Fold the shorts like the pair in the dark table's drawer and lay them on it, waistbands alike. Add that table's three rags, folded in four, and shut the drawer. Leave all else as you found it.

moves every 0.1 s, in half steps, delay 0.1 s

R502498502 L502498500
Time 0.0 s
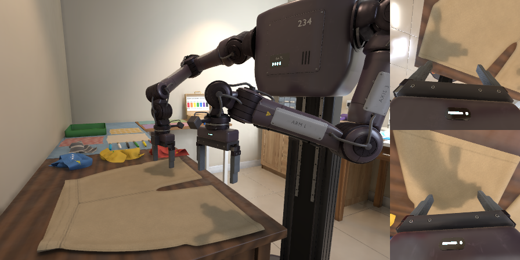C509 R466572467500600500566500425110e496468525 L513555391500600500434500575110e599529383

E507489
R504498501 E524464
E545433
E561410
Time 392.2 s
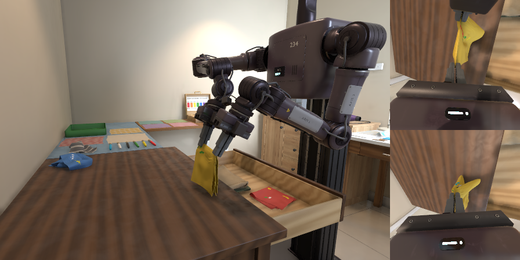C509 R504545434465590475584542535002e508468521 L515545409454589504583541539003e618534435

hold
hold
Le494502493
hold
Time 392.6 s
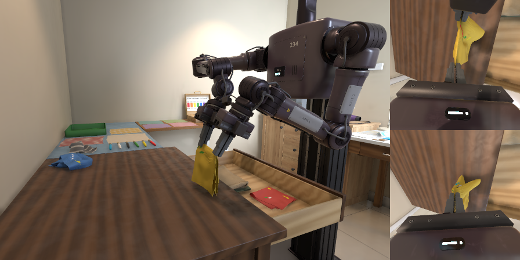C509 R504545434466590475584542535002e508469521 L515545409454589504582541539003e618534435

Le493502484
Le493500480
hold
hold
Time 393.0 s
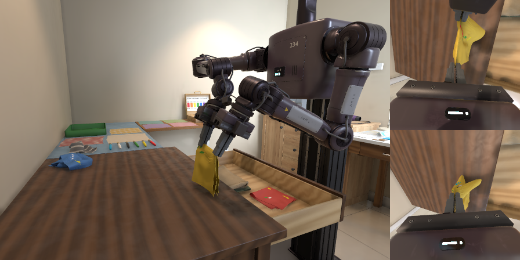C509 R504545434466590475584542535002e508468521 L515545409454589504582541539003e617534432

hold
B496502500
B485507500
B470513501
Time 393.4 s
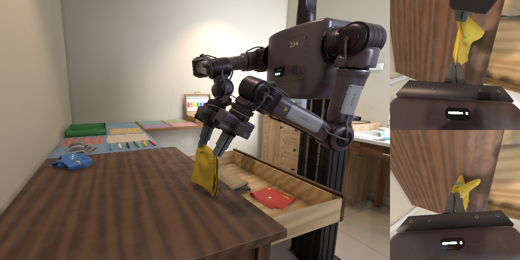C509 R505546434466590474584542535002e511468521 L516546409454589504583541539003e620534432

B458519502
R515492500 B452522502
R507496499499500502500 B453521501
B458518501
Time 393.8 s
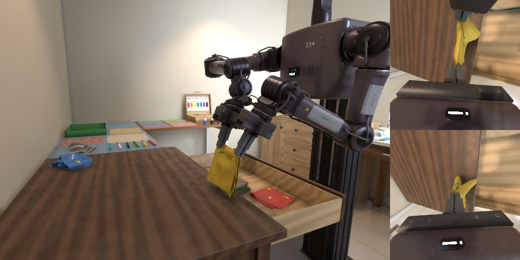C509 R528545433465590474583542536002e533468520 L538545408454588504582541539003e643534431

B469514501
B483508501
hold
R497502503
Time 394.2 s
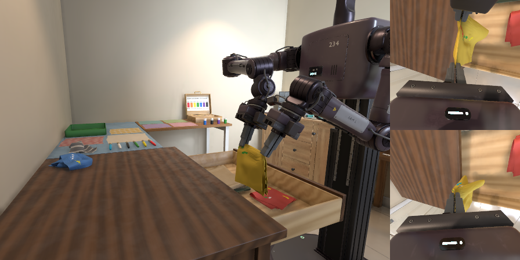C509 R540545432465590474583542536002e543469520 L551545407454588504582541540003e652534431

hold
hold
hold
hold
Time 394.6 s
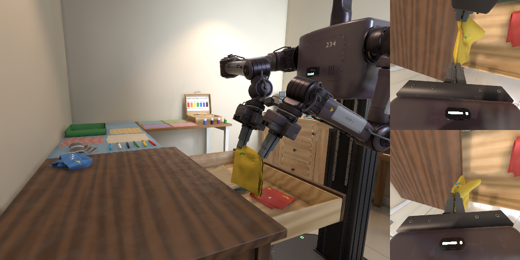C509 R539545432466590474583542536002e542469520 L550545407454589504582541540003e652534431

hold
hold
hold
hold
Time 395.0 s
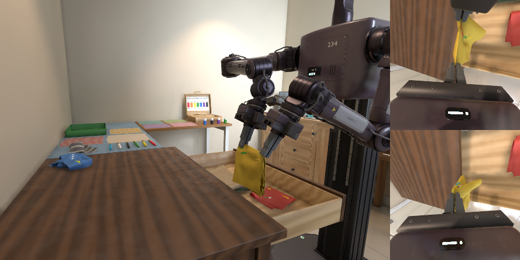C509 R539545432466590474583542536002e543469520 L550545407454589504582541540003e652534431

hold
hold
hold
hold
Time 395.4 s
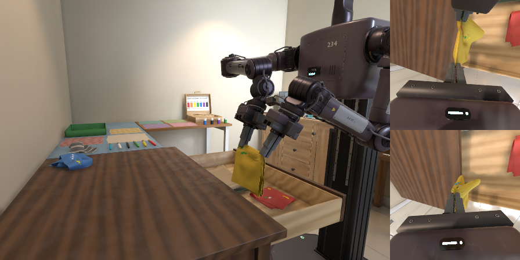C509 R539545432466590474583542536002e543469520 L550545407454589504582541540003e652534431

hold
hold
hold
hold
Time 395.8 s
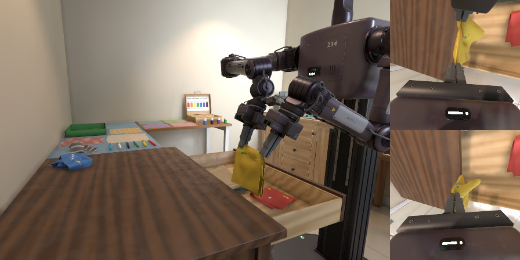C509 R539545432466590474583542536002e543469520 L550545407454589504582541540003e652534431

hold
hold
hold
hold
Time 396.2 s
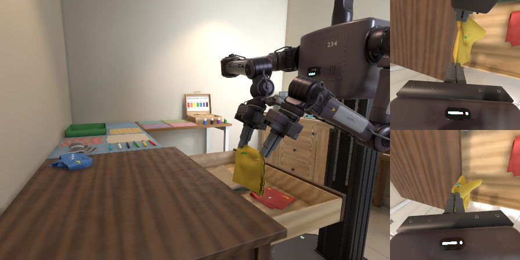C509 R539545432466590474583542536002e543469520 L550545407454589504582541540003e652534431

hold
hold
hold
hold
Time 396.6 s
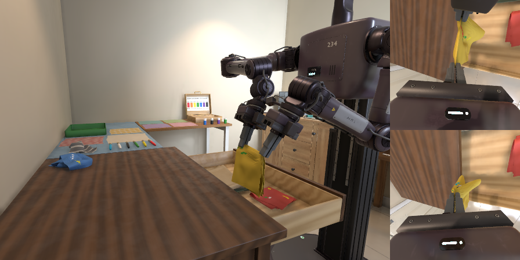C509 R539545432466590474583542536002e543469520 L550545407454589504582541540003e652534431

Le497498512
R502500501 L502502501
R504508502499500502500 L504508502497502501500
R503518503498502504500 L504518502495502502500
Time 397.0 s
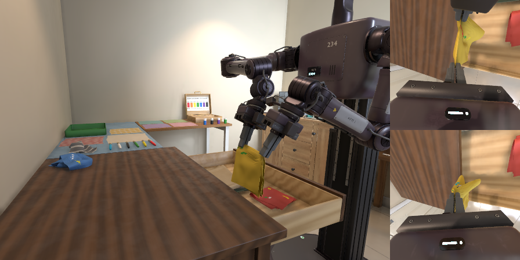C509 R539546432465590474583542536002e543469520 L550546407454589504582541539003e653534433

R503528503498502506500 L504528502491502505500
R503536503497500507500 L504536502491502507500
R501542503496500509500 L502542501491502507500
R497548501495502511500 L498548499490500509500
